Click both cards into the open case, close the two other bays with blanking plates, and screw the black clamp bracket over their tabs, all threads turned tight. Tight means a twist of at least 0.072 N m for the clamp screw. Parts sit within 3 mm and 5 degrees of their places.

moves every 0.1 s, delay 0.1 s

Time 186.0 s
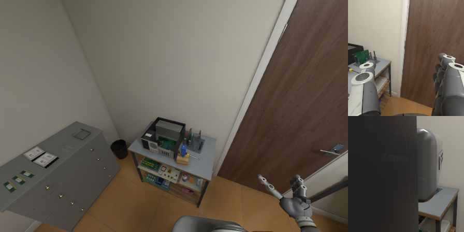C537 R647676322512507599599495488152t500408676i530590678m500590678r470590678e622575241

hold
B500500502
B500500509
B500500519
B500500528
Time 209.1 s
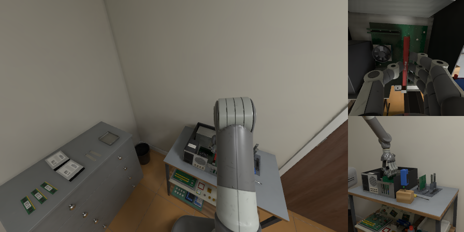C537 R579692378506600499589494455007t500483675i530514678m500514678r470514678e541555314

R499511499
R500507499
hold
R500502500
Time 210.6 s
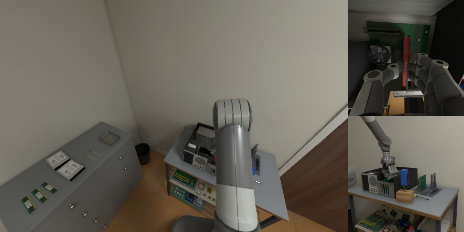C537 R579696379506600500589495454007t500484674i530514678m500514677r470514677e542558318

R501514500
R501510500
R501505500
R501500500
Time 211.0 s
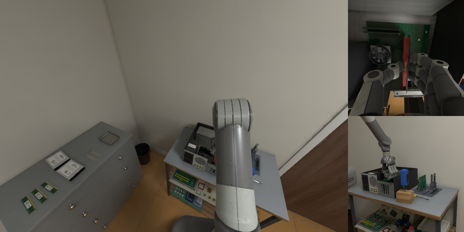C537 R579696378506600499589495454007t500484674i530514678m500514677r470514677e542557317

R500498500
R500496500
hold
hold
R500497500t500522489i500488495m500488495r500488495
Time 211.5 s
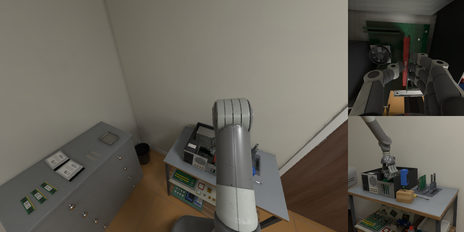C537 R579696377506600499589494454008t500483675i530514678m500514678r470514678e542557316

Rt500502500i500499500m500499500r500499500
Rt500499500i500501500m500501500r500501500
Rt500498500i500502500m500502500r500502500
Rt500497499i500503499m500503499r500503499
Rt500495499i500506499m500506499r500506499
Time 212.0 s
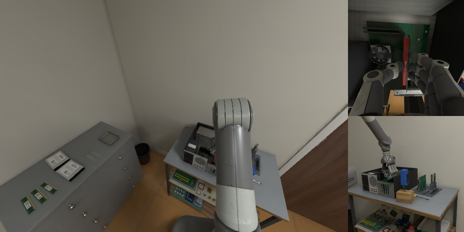C537 R579695378506600499589495455012t500481676i530516678m500516678r470516678e542557316

Rt500494500i500506500m500506500r500506500
Rt500496500
Rt500498501r500502501
hold
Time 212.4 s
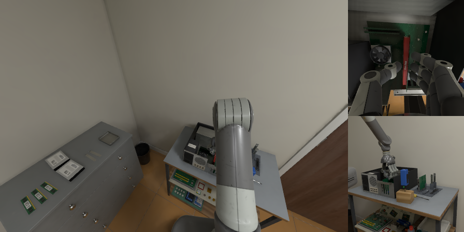C537 R579695378506600499589495455023t500476675i530522678m500522678r470522678e542557316

R500497500
R500490500
R501480499502500500500
R503469499506500499500
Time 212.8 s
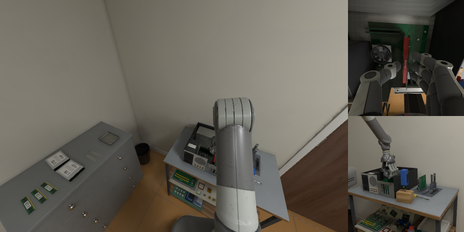C537 R579692378506600500589495455024t500475676i530522678m500522678r470523678e541556315

R509463499511501498500
R519465499515501496500
R532474500515502495500
R544485501513502495500
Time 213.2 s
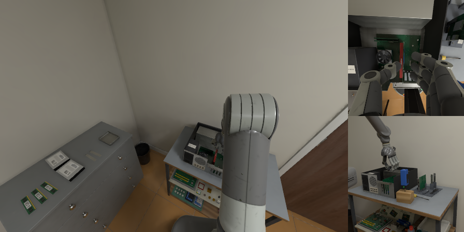C537 R585677378510598518588499453024t500475676i530522678m500522678r470523678e542546302

R551494502510502496500
R554498502507503496500
R553499503505503496500
R552500503503502496500
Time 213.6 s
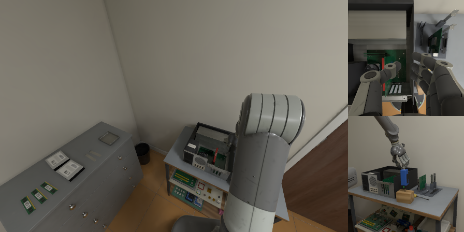C537 R608674379517594530586500450024t500475676i530522678m500522678r470523678e550544298

R553501503500503496500
R553502504498503496500
R550506504495503497500
R545514503491504498500
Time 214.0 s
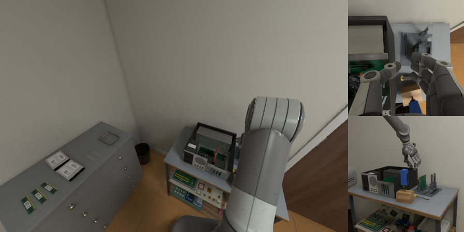C537 R631675381523593528584495446024t500475676i530522678m500522678r470523678e560549303

R533519504489504498500
R517518503490503499500e505524525
R506512501494502499500
hold
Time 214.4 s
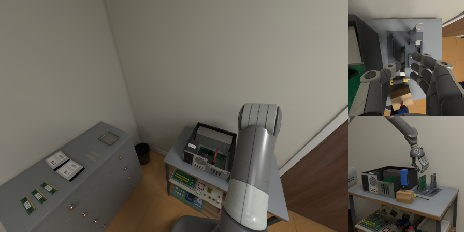C538 R644682381525596513581486444024t500475676i530522678m500523678r470523678e564561316

R499501500
hold
hold
R502504502496500503500
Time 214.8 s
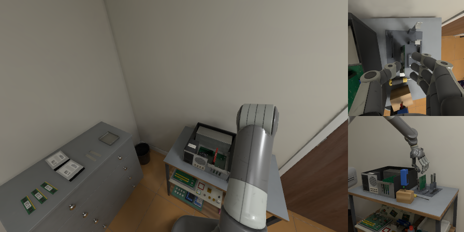C537 R644683381526596512581485443024t500475676i530522678m500523678r470523678e564563318

R504508505493500505500
R506512508491500507500
R506515508489500508500
R505518506491500508500
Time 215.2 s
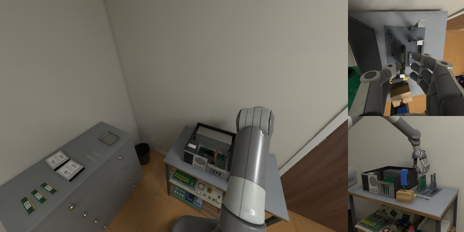C537 R645687383518598501582486445024t500475676i530522678m500523678r470523678e568570323

R504520505494500506500
R502517502497500503500
R501512500
R500505500
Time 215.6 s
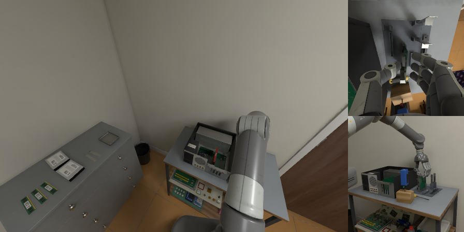C537 R646695385510599492583487446024t500475676i530522678m500523678r470523678e575582328

R500501500
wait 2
Rt500505500i500495500m500495500r500494500
hold
Rt500505500i500495500m500495500
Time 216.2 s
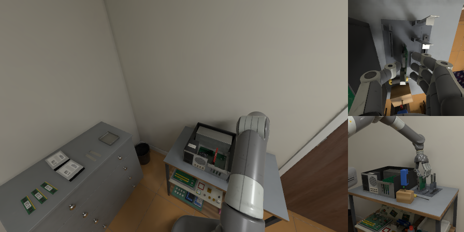C537 R647696385511599493583487446023t500476676i530522678m500522678r470522678e575583329

Rt500505500i500495500m500495500r500494500
Rt500505500i500495500m500495500r500494500
Rt500505500i500495500m500495500r500494500
Rt500505500i500495500m500495500r500494500
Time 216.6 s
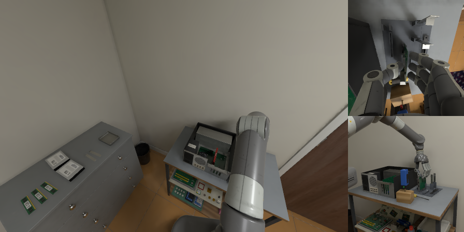C537 R647696385511599493583487446011t500482676i530516678m500516678r470515678e575583329

Rt500505500i500495500m500495500r500494500
Rt500505500i500495500m500495500r500499499
Rt500505500i500495500m500495500r500500499
R499498500t500506497i500496498m500497498r500494497
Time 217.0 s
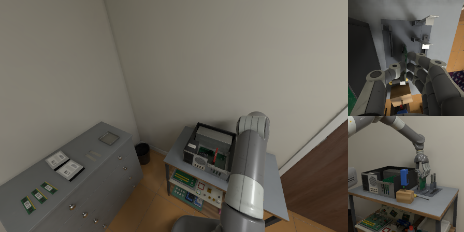C537 R647696385511599493583487446000t500487676i530510678m500510678r470510679e575583329

R499493500t500520489i500489494m500489494r500485494
R499485501t500533479i500481490m500481490r500477490
R500473501t500536475i500479489m500479489r500477489
R500463500t500535476
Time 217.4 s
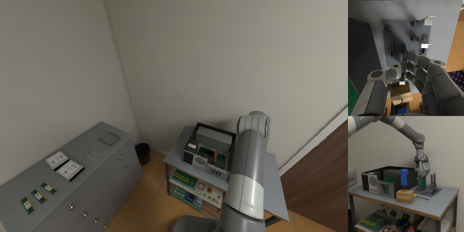C537 R646693385510599493583487446000t500490675i530509678m500509677r470508677e575581328

R499457499i500479489m500480490r500479490
R496456498
R494458498
R494466498
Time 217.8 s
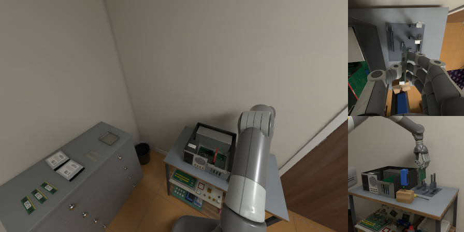C537 R646675385511599493583487446000t500490674i530508677m500508677r470508678e572573324

R496477498
R498487499499500500500
hold
hold
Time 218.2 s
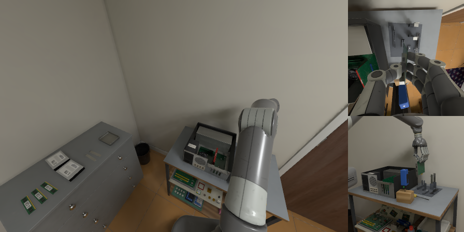C537 R644664384511599493583487446000t500490674i530508677m500508677r470508678e569568321

hold
hold
R499493499503499499500
R497484499507499497500
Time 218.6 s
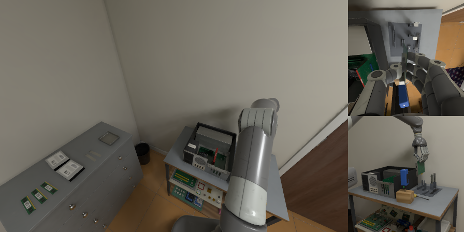C537 R644663384511599493583487446000t500490674i530508677m500508677r470508678e569569321

R493474496512499496500
R487470494515498495500
R476471491516497495500
R465477488515497496500
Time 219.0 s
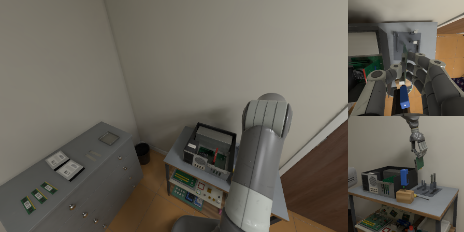C537 R640652383518598512584492446000t500490674i530508677m500508677r470508678e563555310

R455486486512497497500
R451494485507497499500
R449499485502497502500
R450501486498497503500
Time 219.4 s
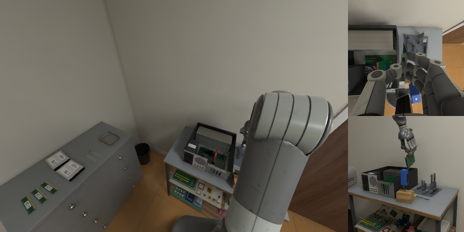C537 R620647377520594529586497449000t500490674i530508677m500508677r470508678e551540290

R451501486494498504500
R451502486490498505500
R455510489486498505500
R462520492483498505500
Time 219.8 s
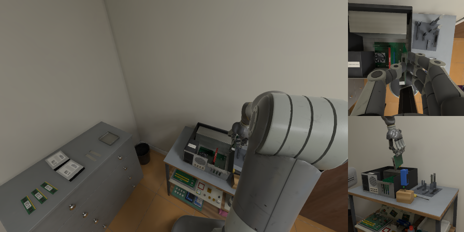C537 R598648371514597520588497453000t500490674i530508677m500508677r470508678e545536280

R473532496481499504500
R484540498481499503500
R493545499486499502500
R498547499493500501500
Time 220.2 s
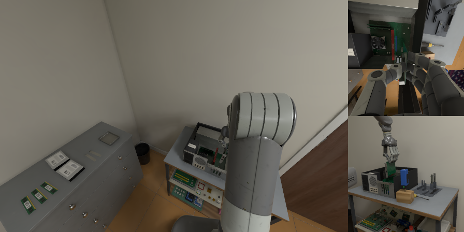C537 R587663368509599494589490456000t500490674i530508677m500508677r470508678e542542294

R499545497
R499542496500500500500
R498540496
R498536497
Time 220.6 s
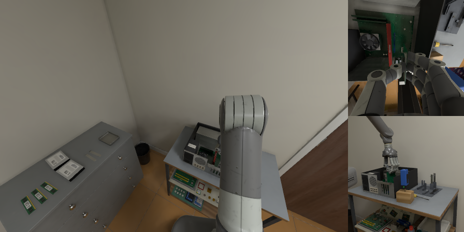C537 R586683367508599490589488457000t500490674i530508677m500508677r470508678e542550307

R499527497
R499519497
R500513498e504505505
R500509499e504503503
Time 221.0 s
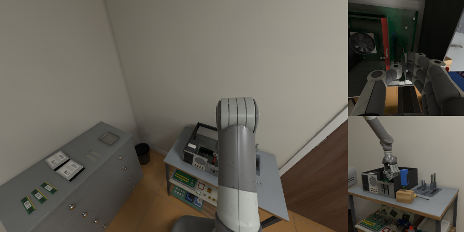C537 R586695365508599490589488457000t500490674i530508677m500508677r470508678e543555314

R500504500500500500500e501502502
Re500501501
hold
hold
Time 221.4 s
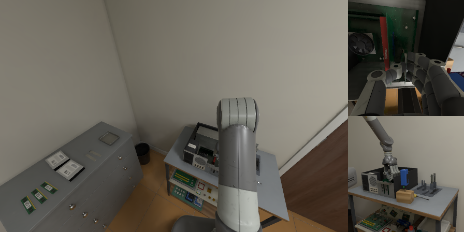C537 R586696365508599490589488457000t500490674i530508677m500508677r470508678e544555315

R500505500
R500507500
R500511500
R500515500
R500518500
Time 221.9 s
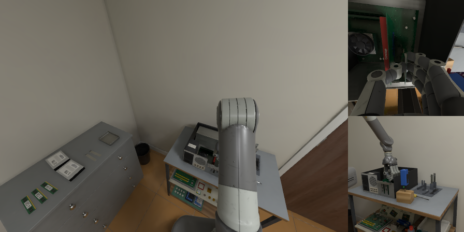C537 R586696366508599490589488457000t500491674i530508677m500508677r470508677e544556315

R500518500
R500518500
hold
R500515500
R500512500
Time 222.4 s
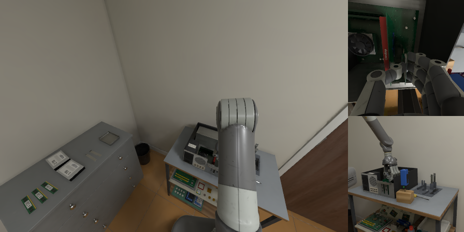C537 R586696367509599491589488457000t500491673i530509676m500508677r470508677e545556316

R500507500
R500502500
R500499500
R500497500
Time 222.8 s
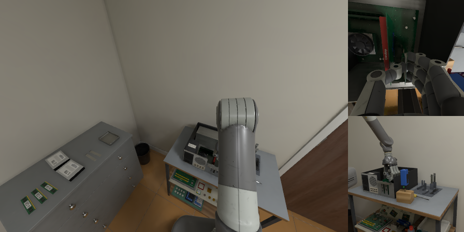C537 R586696366509599490589488457000t500491673i530509677m500508677r470508678e544556315

R500497500
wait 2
R501497500t500519491i500489496m500490496r500488495
R501497500500500500500t500500499i500499500m500499500r500499500
R502497500t500499500i500501500m500501500r500501500
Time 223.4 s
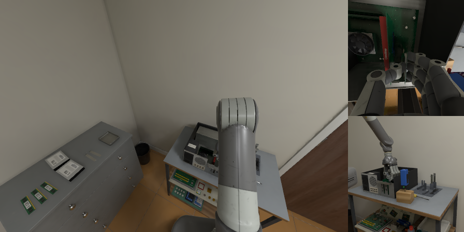C537 R586696365509599490589488457000t500490674i530509677m500508677r470508678e544555314

R502496499t500498500i500503500m500503500r500503500
R502491499t500498499i500504499m500504499r500504499
R501484499t500498499i500504500m500504500r500504500
R502473498m500503500r500503500
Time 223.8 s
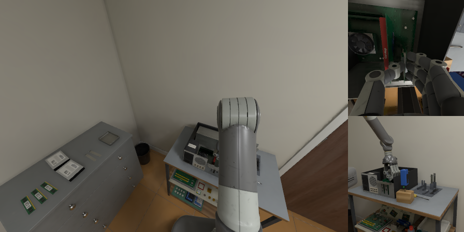C537 R586694365509599490589488457002t500486675i530511677m500511677r470510678e544554313

R502465498i500502500m500503500r500505500
R502470498t500498501i500503501m500503501
R501480499t500497502m500503501
R501491501t500497502
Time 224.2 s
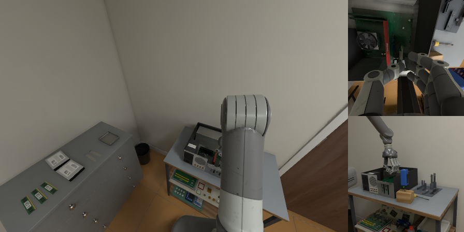C537 R587681365509599491589488456007t500485674i530514677m500514677r470515678e543548306

Rt500497501i500502500
Ri500501500m500501500
hold
Ri500501501m500501500r500501500
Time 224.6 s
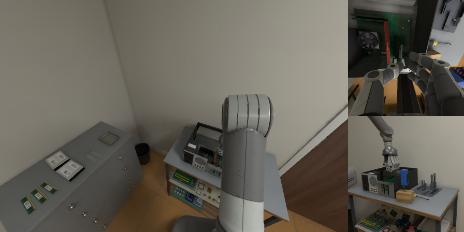C537 R587678365509599490589488457012t500481676i530516678m500517678r470517678e543548305

Rt500489504i500515504m500511503r500515504
Rt500465508i500549506m500534507r500549506
Rt500446506i500581495m500558504r500582495
Rt500439498i500582484m500562497r500582484
Rt500455494i500556480m500545493r500556480
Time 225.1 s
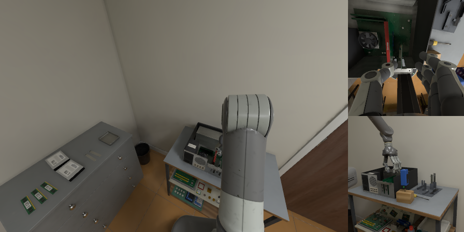C537 R587678365509599490589488457067t500456683i530558685m500546685r470558685e543548305

Rt500471493i500528485r500528485
Rt500484495i500516489r500515489
Rt500492497i500513490r500513490
R500498499t500500499m500496500
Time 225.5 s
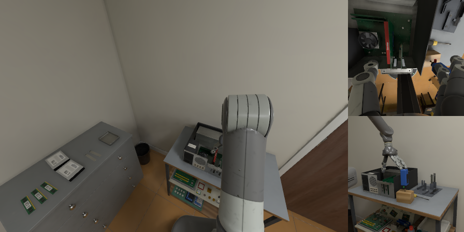C537 R587678365509599490589488457152t500411678i530616664m500590678r470616664e543548305

R501492499503498500500t500511499m500488500
R502486500506495499500
R505481500508493498500t500510499m500489499
R508479501509491498500t500508499m500490499
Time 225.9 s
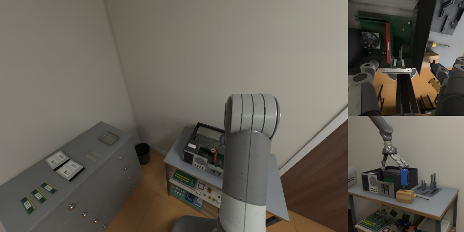C537 R588675365509599495591489459139t500417677i530622659m500580679r470624657e543545301

R512481502509490498500t500507500m500489500
R516484503508489497500t500507500m500488500
R519487505507489496500t500507499m500487500
R521490506506489495500t500507499m500488500
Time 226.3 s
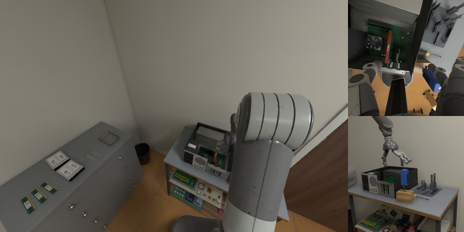C537 R593667366513599510596490473119t500425676i530622659m500567678r470624657e545540290

R523494506505488495500t500508500m500488500
R526497507504488494500t500508500m500488500
R527498508504488494500t500509500m500488500
R527499508503488494500t500509500m500488500
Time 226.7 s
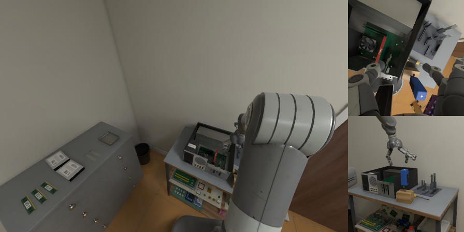C537 R603664369518596520598484490097t500433676i530622659m500553678r470624657e548539288

R528499508503488494500t500510500m500488500
R528500509502487494500t500510500m500488500
R529500508501487495500t500510500m500488500
R530500508501487495500t500509500m500488500
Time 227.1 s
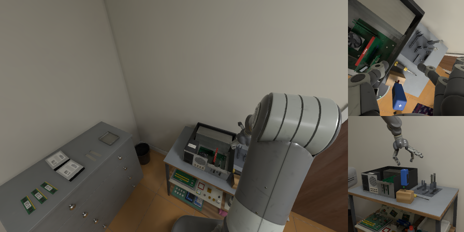C537 R616663373522594527597475508073t500443676i530622659m500539678r470624657e554540290

R530500508500488495500t500512500m500488500
R530500509499488494500t500512500m500489500
R529500510499487495500t500512500m500495500
R529500509498487495500t500512500m500496500
